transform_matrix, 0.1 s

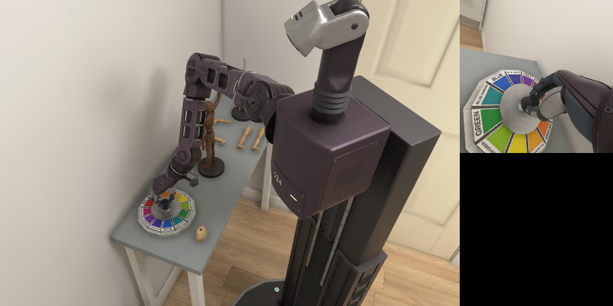R 298 -388 61, 0 -1 -100, 99 -14 0, 18, tips 13 24 104, 20 55 105, 6 55 105, -9 35 48, -18 35 43. Base. Camera 479 413 1042, -34 -64 -69, -89 46 0
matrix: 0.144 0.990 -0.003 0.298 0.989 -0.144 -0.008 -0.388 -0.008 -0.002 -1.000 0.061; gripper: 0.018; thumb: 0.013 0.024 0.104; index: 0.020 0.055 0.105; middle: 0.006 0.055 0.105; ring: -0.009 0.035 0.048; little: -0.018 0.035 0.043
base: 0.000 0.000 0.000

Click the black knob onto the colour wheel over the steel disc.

matrix: 0.144 0.990 -0.003 0.298 0.990 -0.144 -0.007 -0.388 -0.008 -0.002 -1.000 0.069; gripper: 0.004; thumb: 0.015 0.040 0.099; index: 0.019 0.046 0.103; middle: 0.005 0.046 0.102; little: -0.018 0.034 0.043
